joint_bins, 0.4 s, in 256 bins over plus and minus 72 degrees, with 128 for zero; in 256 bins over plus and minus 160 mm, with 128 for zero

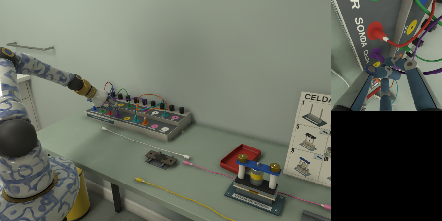R joints -67 56 -53 97 -1 20 70, 637 164 78, 62 -36 -69, 60 -35 72, 8, tips 0 22 119, 7 -1 141, -8 -1 141. Torso joints 537. Base. Camera -262 -752 626, 75 52 -41, 55 -83 -5

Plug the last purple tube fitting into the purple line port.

127 129 128 129 129 127 129 32 128 128 128 128 128 128 128 128 128 128 128 128 128
